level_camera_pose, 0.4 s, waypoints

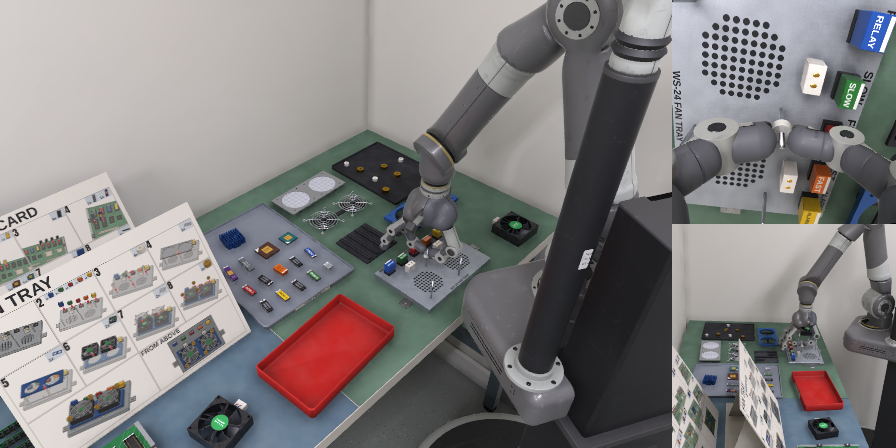R 184 831 916, -2 100 1, -78 -2 63, 6, tips 0 -17 158, 30 95 176, 0 13 160, -30 97 176. Base. Camera 885, -2 63 78, 100 3 0
R546708479498600501422498563006t500500500i500500500m500500500r500500500 B500500500

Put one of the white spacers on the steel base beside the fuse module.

R546715479498600501422498563008t500498500m500502500
